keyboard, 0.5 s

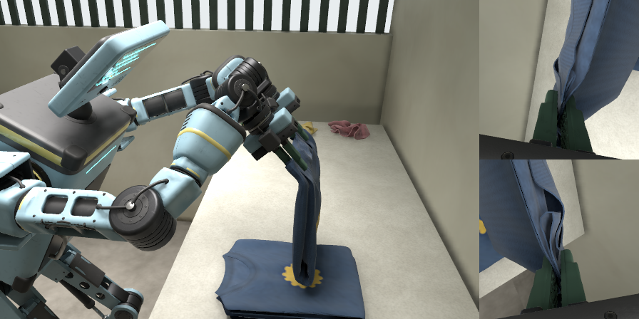R 131 381 804, 67 74 -10, 73 -67 -11, 6. L 160 382 980, 67 73 -8, -72 68 12, 6. Base. Camera 1540, 0 41 91, 100 0 0

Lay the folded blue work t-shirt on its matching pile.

R> x6 L> x6 B 42 -54 -0.1
